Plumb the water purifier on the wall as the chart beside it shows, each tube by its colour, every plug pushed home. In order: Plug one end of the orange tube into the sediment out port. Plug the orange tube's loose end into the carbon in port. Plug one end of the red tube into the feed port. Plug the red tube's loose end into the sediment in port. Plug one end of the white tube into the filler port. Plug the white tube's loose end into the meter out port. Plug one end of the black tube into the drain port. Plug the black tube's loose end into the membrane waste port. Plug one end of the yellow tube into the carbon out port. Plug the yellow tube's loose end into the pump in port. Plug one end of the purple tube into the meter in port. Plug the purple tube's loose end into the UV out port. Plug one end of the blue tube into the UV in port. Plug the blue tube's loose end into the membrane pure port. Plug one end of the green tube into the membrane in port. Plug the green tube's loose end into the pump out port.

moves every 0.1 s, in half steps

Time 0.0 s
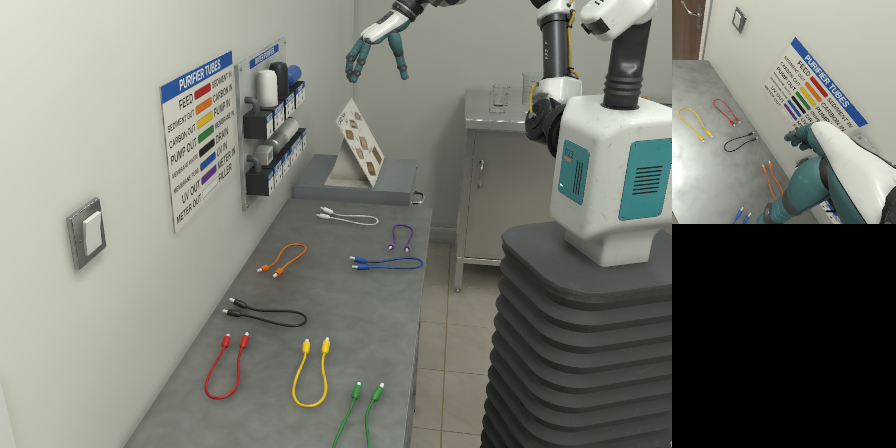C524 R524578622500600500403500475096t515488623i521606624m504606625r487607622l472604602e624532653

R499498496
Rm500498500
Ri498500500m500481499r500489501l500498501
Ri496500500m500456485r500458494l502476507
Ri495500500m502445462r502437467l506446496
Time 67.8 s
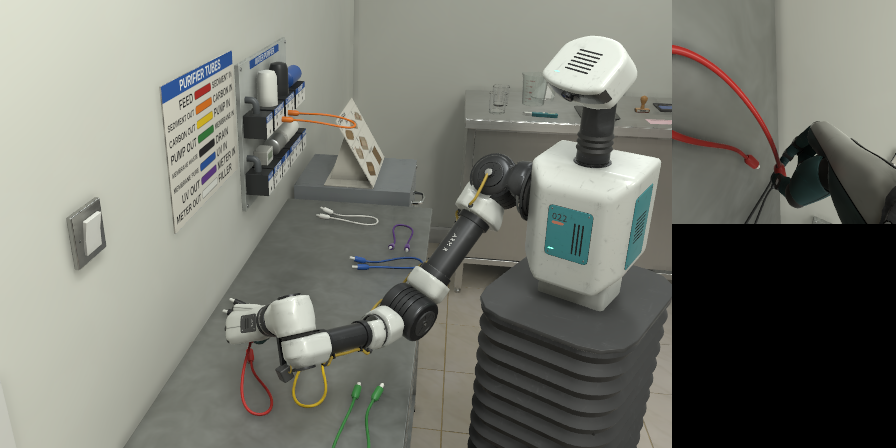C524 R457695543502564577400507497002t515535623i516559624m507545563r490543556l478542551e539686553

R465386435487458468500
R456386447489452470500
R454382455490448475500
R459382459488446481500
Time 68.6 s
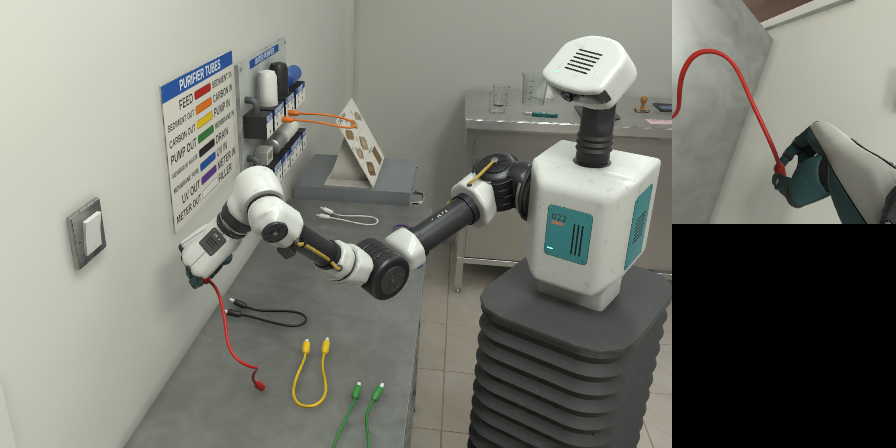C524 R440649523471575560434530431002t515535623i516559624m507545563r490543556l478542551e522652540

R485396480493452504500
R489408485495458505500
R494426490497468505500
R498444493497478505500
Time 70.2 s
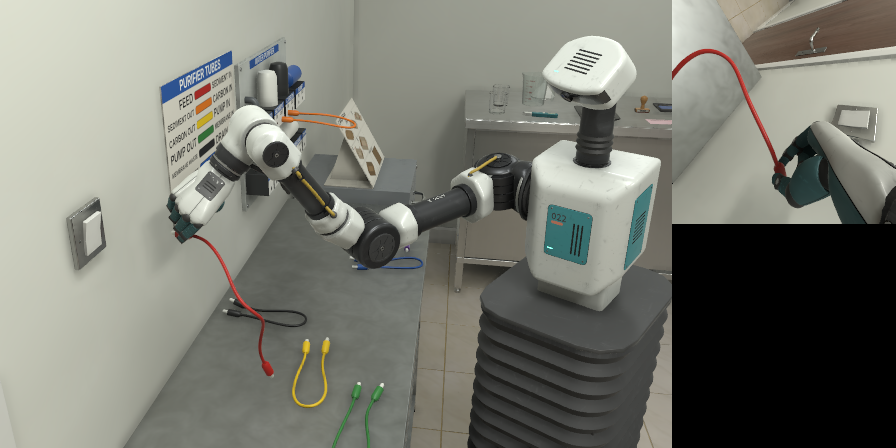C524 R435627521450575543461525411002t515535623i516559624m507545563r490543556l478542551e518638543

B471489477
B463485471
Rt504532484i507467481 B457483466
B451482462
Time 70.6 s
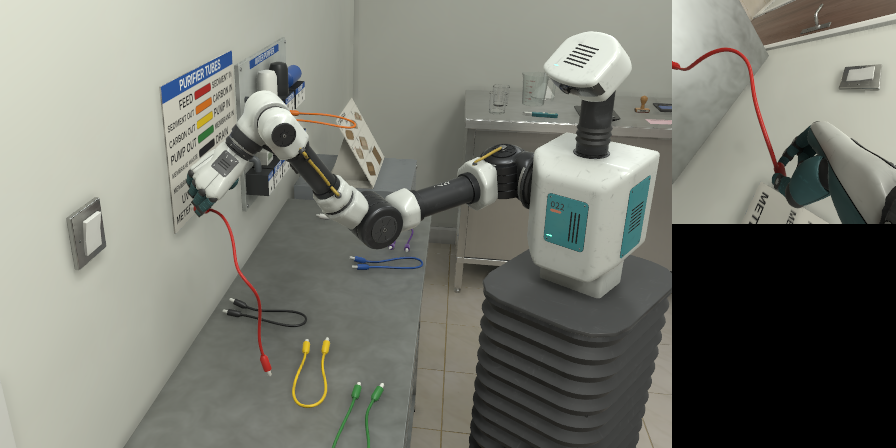C524 R438626553454575546454524415002t515535623i516559624m507545563r490543556l478542551e522638567

B446481458
B445480457
B442478455
B443479455
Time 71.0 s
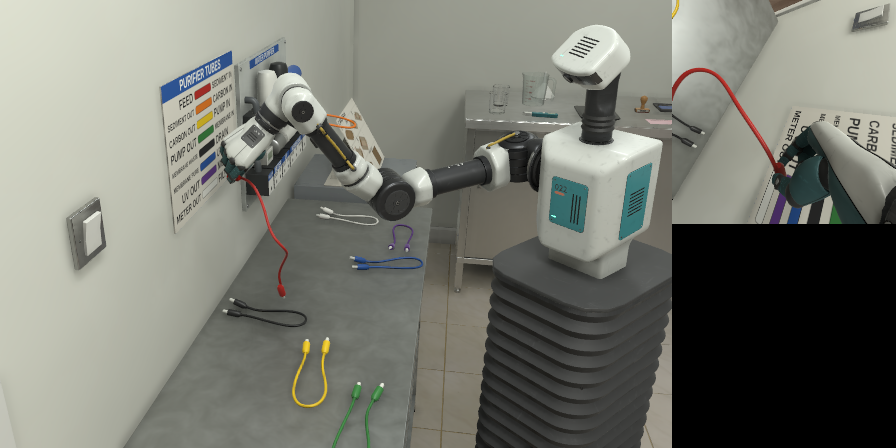C524 R448626599460575552444524421002t515535623i516559624m507545563r490543556l478542551e533638603

B444479456
B447481458
B452482462
B457484466
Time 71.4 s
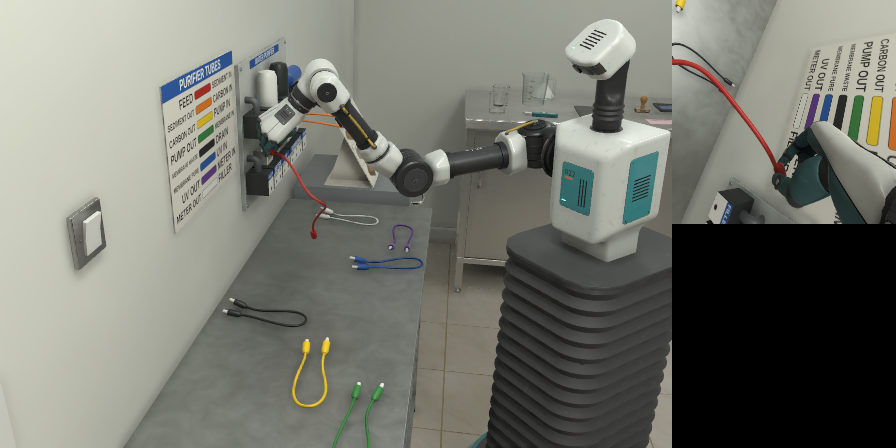C524 R463627644466576556435524428002t515535623i516559624m507545563r490543556l478542551e547638636

B464486472
B473489478
B481492484
B490496492
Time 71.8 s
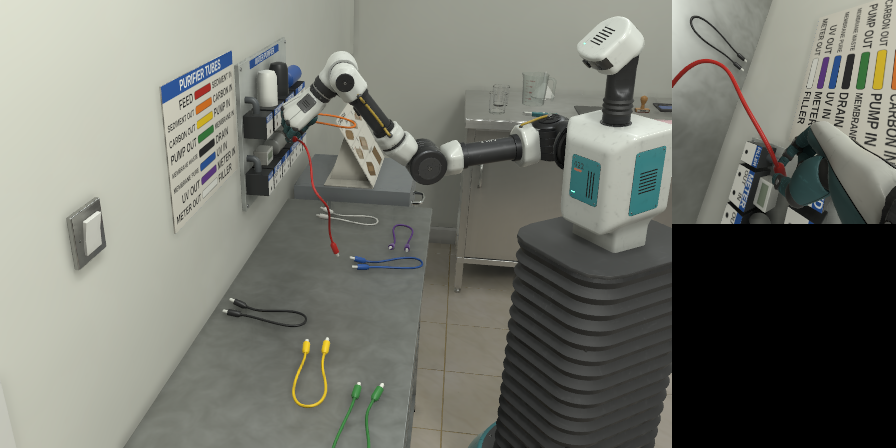C524 R474626667470576558430524433002t515535623i516559624m507545563r490543556l478542551e557638654

hold
hold
hold
hold
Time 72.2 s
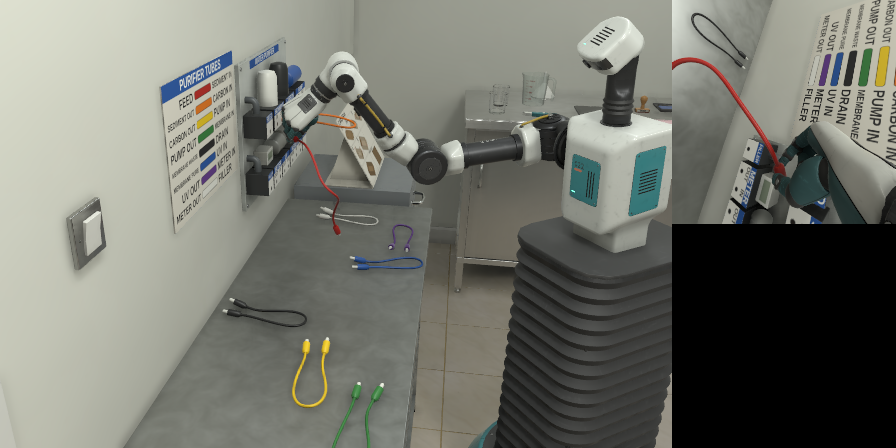C524 R474627667471575559430525433002t515535623i516559624m507545563r490543556l478542551e558638655

hold
hold
hold
hold
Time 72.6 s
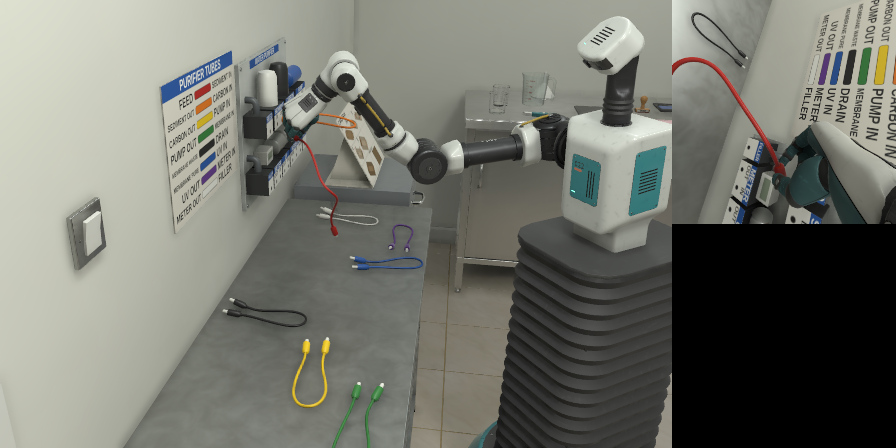C524 R474627668471576559429524433002t515535623i516559624m507545563r490543556l478542551e558638655

R502496499
hold
hold
R509496504498490501500
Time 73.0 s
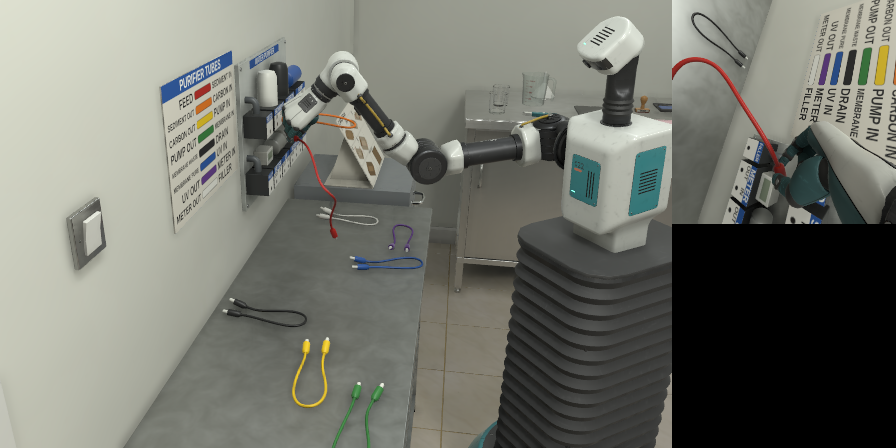C524 R474627668471576559430524433002t515535623i516559624m507545563r490543556l478542551e558638655

R512498511497478503500
R518498517497466505500
R525494517498456508500
R532490510504450509500
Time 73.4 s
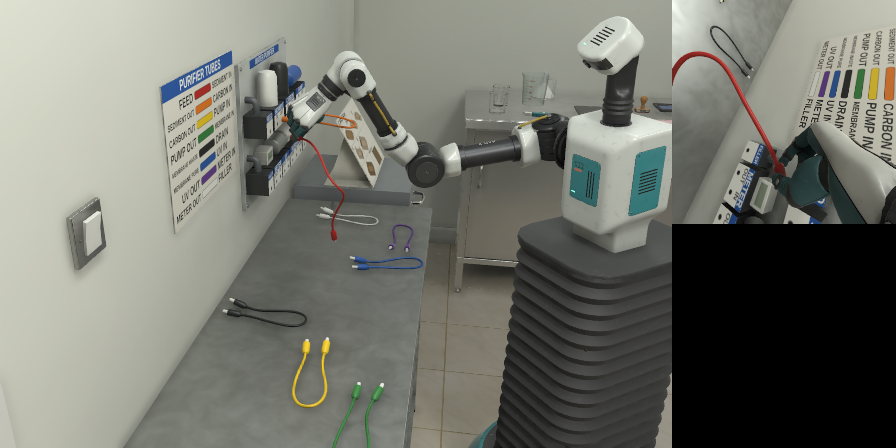C524 R476627671456575549445521419002t515535623i516559624m507545563r490543556l478542551e558643664

R534486504508444510500
R522484502510446509500
R501484504510452509500
R474488506507468506500
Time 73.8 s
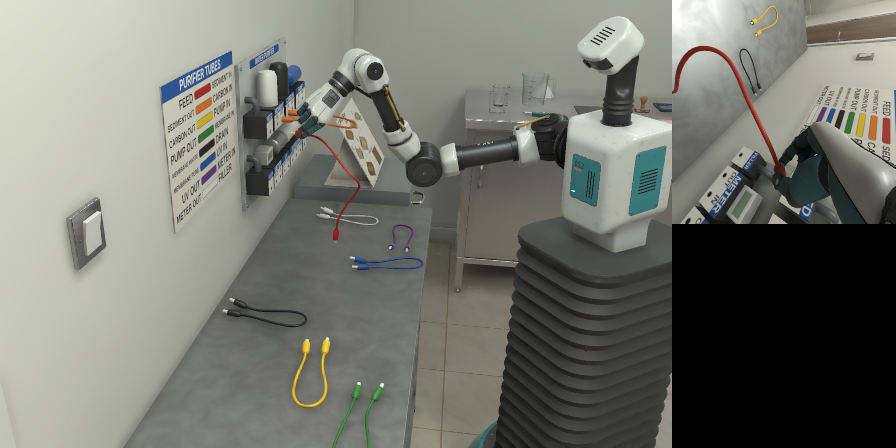C524 R479624671435568534476524406002t515535623i516559624m507545563r490543556l478542551e559646676

R454492509503486503500
R455496505502496500500
R467498502
R485496502
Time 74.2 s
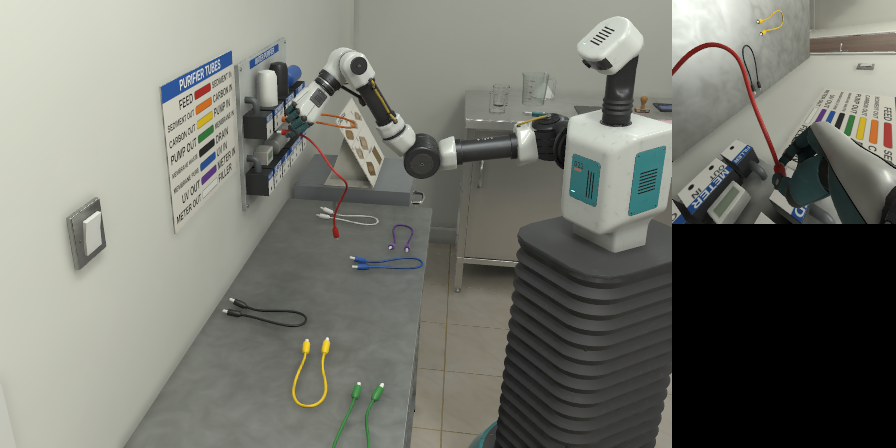C524 R470624673433567531482526405002t515535623i516559624m507545563r490543556l478542551e557640674

R498496501
hold
hold
hold
